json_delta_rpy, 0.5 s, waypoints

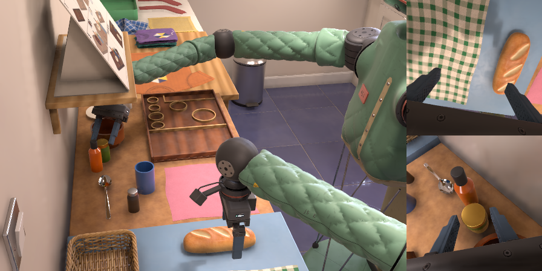R 985 -121 73, 32 65 -69, 89 -45 -1, 53. L 668 430 161, 0 0 -100, 0 -100 0, 110. Base. Camera 850 1158 915, -13 -83 -55, -99 14 2

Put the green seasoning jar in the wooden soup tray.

{"right": {"position": {"x": 4.3, "y": 8.1, "z": -9.6}, "rotation": {"roll": -0.1, "pitch": -0.1, "yaw": -0.1}}, "left": {"position": {"x": -0.2, "y": -0.6, "z": 0.4}}}
